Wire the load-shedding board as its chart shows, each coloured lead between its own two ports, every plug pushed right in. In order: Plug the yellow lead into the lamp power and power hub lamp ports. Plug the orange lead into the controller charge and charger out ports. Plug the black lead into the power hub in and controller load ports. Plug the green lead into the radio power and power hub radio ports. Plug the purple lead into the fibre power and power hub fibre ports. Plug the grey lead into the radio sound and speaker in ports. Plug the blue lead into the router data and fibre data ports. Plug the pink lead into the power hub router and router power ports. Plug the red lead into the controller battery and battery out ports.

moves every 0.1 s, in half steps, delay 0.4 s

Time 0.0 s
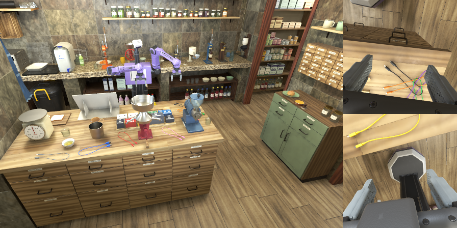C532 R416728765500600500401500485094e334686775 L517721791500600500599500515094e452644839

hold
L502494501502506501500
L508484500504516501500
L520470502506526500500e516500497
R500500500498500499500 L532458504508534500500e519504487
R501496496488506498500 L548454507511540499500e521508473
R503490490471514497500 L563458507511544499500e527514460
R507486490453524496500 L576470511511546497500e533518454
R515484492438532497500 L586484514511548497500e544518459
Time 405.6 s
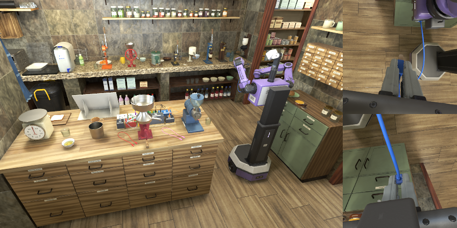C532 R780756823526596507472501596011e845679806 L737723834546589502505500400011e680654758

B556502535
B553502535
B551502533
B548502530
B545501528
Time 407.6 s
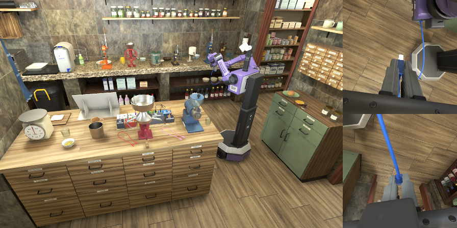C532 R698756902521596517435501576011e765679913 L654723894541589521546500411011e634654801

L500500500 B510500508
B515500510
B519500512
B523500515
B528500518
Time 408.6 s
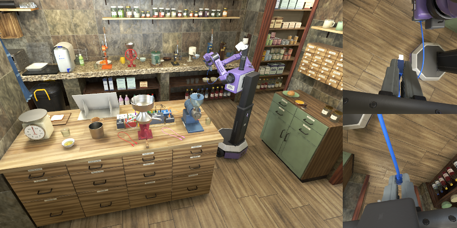C532 R682756911519596519429500571011e749679926 L639723900539589524552500415011e626654805

B551502535
B554502537
R496500499 B556502538
B559502540
B562502543
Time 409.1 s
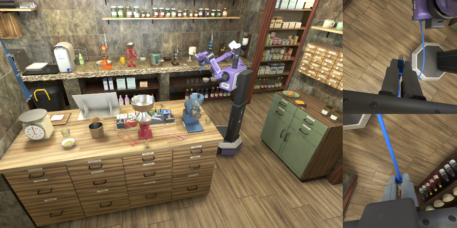C532 R655756923517596521422500563011e722679944 L613723907536589528561500421011e612654812

R498500499 B565503544
B567503546
B569503546
B571503547
L499500497 B572503550
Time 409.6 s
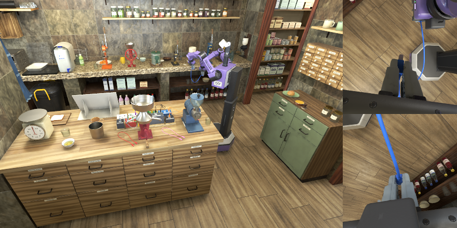C532 R616756935514596523413500550011e680679965 L577723913532589533573500431011e591654818

B573504551
B575504551
B576504550
B575504550
B575504551
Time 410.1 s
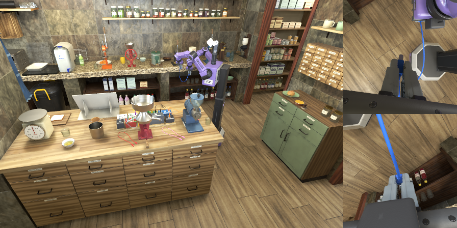C532 R568756940509596525406501533011e626679982 L534723912525589538584500446011e565654821

B576504550
B576504550
B575504550
B574504549
B572504548
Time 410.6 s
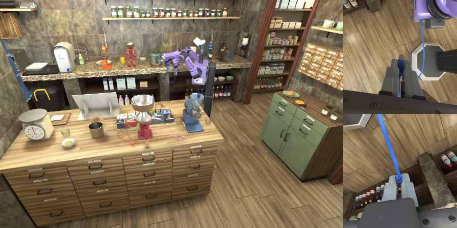C532 R516756937504596527401501514011e564679988 L488723902517589543593500463011e537654819

L503498499 B571503547
B570503545
B568503545
B565503544
B563503541
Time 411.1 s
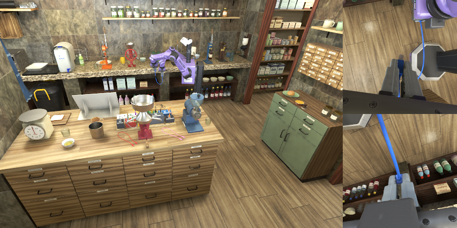C532 R466756923499596527400501495011e504679983 L446723883509589545598499482011e510654811

B561502539
B558502537
B555502536
B552502534
B549502531
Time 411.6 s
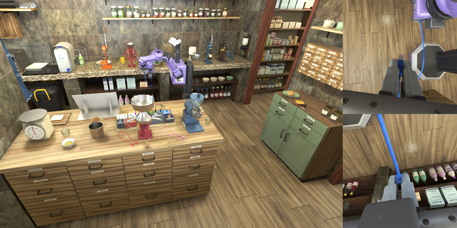C532 R425756903495596526403501478011e451679969 L412723860501589546600499499011e487654800

B545501529
B541501526
B538501524
B534501522
B529501518
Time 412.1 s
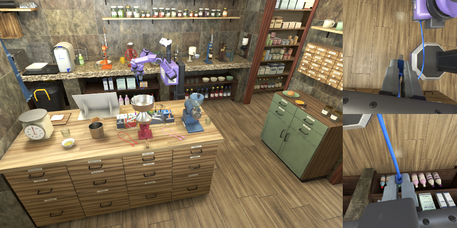C532 R395756882491596525406501465011e411679950 L388723838495589546599499513011e470654789

R503500503 L501500503 B525501515
R503498503 B521500512
B517500509
B513500508
B508500506
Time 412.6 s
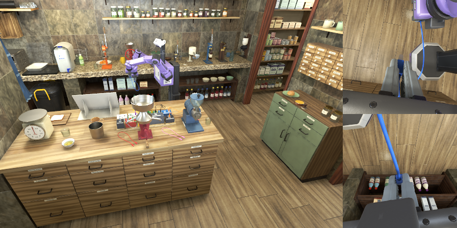C532 R377756866489596525410501456011e386679935 L374723822491589545598499522011e460654780

hold
hold
hold
L502498501
hold
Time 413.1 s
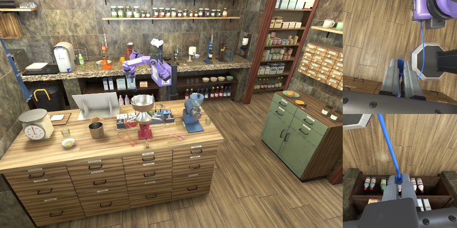C532 R371756861488596524411501454011e376679928 L368723816489589545597499524011e454654776

hold
hold
hold
hold
hold
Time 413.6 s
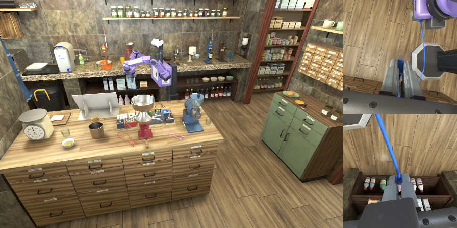C532 R371756861488596524411500454011e376679928 L369723816489589545597500524011e455654776

hold
hold
B502500499
B508500497
B519500494
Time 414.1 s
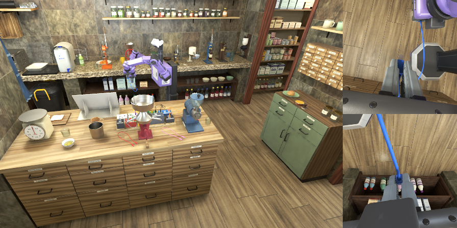C532 R371756861488596524411500454011e375679928 L369723816489589545597500524011e455654776

B531500489
B542499484
B550499481
B557499481
B562499480
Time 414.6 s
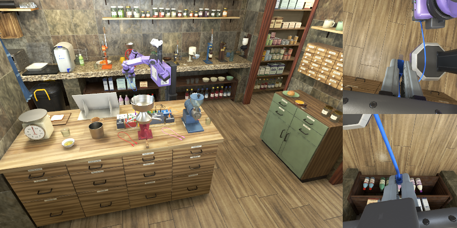C532 R367755860487596524411500454011e372679927 L365722815489589545597500524011e451654774

B566498479
B567498479
B565498480
R499500502 B561498482
B556499484
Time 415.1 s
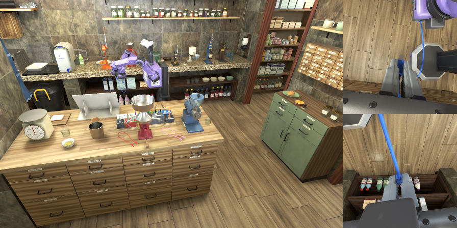C532 R342756857489596525409500460011e350679923 L337723812492589545598500518011e420654766

B549499487
R504498499 B540499488
B529499491
B518499496
hold
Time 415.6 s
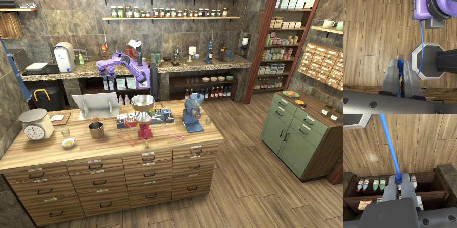C532 R306756855492596526406501467011e323679921 L298723811496589546599499510011e380654759

B501500505
B499500511
B500500518
B500500525
L497502497 B501500531
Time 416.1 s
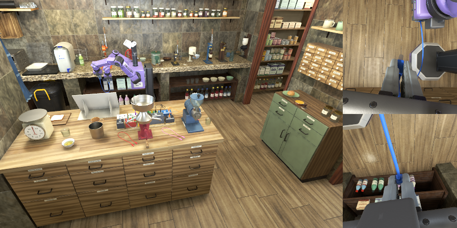C532 R296756855493596526405501469011e312679920 L286723811497589546600499508011e364654757

B501500537
R503498499 B500500544
B500500550
L503498499 B501500555
R501500498 L501500498 B501500560
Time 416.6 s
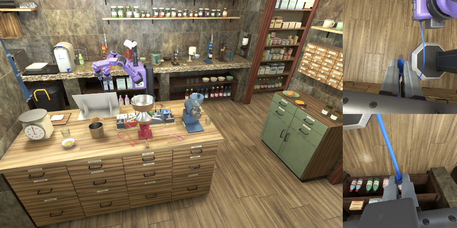C532 R295756845490596525408501461011e306679913 L290723801493589545599499516011e371654754

B501500566
R501500498 B501500570
B501500573
L503498499 B501500576
B501500580
